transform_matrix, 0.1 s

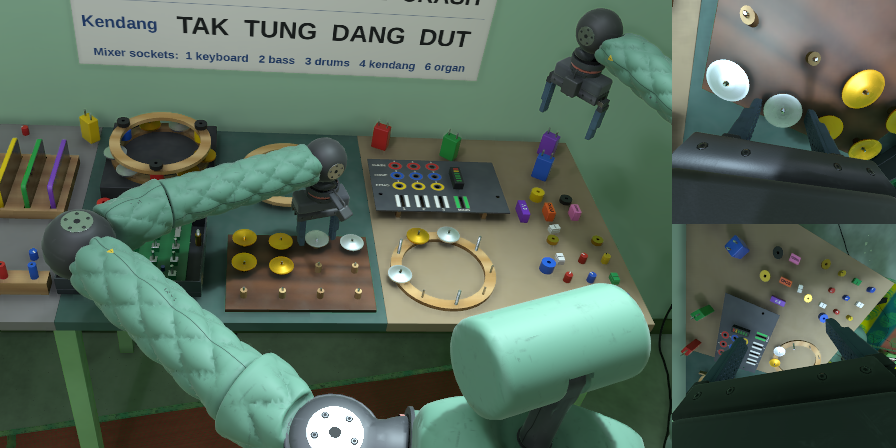R 922 -172 281, 0 0 -100, -68 -73 0, 110. L 717 324 34, 0 0 -100, -44 90 0, 60. Base. Camera -487 271 1166, 74 1 -67, 10 -99 10
right matrix: 0.731 -0.682 0.002 0.922 -0.682 -0.731 -0.001 -0.172 0.002 -0.001 -1.000 0.281; gripper: 0.110
left matrix: -0.900 -0.435 0.002 0.717 -0.435 0.900 -0.002 0.324 -0.001 -0.003 -1.000 0.034; gripper: 0.060
base: 0.000 0.000 0.000

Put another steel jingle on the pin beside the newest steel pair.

left matrix: -0.900 -0.435 0.001 0.717 -0.435 0.900 -0.002 0.323 0.000 -0.003 -1.000 0.034; gripper: 0.044
